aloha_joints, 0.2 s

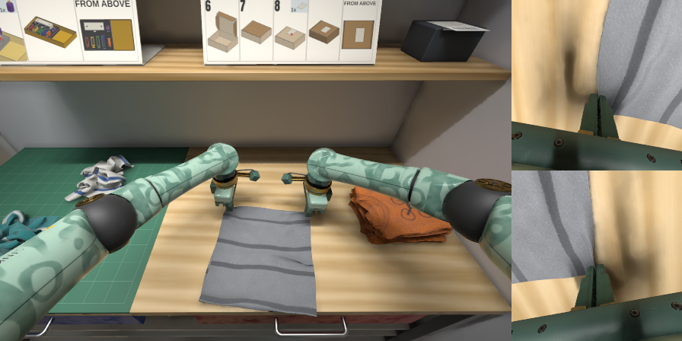R joints 78 23 -95 65 102 -83 -20, 569 -167 799, 3 1 -100, 100 -3 3, 2. L joints 70 5 -73 45 89 -94 -29, 592 85 799, 2 -2 -100, -99 10 -2, 2. Torso joints 326. Base. Head 0 43. Camera 155 0 1367, 73 0 -68, 0 -100 0
[1.224, 0.093, -1.275, 0.789, 1.557, -1.643, -0.511, 0.02, 1.365, 0.406, -1.654, 1.133, 1.773, -1.442, -0.352, 0.02, 0.326, 0.000, 0.000, 0.000, 0.001, 0.750]

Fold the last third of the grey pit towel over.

[1.208, 0.223, -1.288, 1.082, 1.524, -1.663, -0.343, 0.03, 1.398, 0.499, -1.671, 1.344, 1.683, -1.412, -0.198, 0.03, 0.327, 0.000, 0.000, 0.000, 0.002, 0.751]
